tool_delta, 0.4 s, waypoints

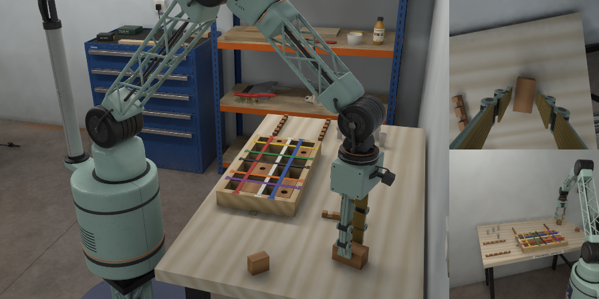R 290 783 1057, 0 100 0, -61 0 -79, 59. Base. Camera 1682, -2 44 90, 100 4 0

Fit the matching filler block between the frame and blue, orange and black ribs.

R500500501500500500461 B500500500
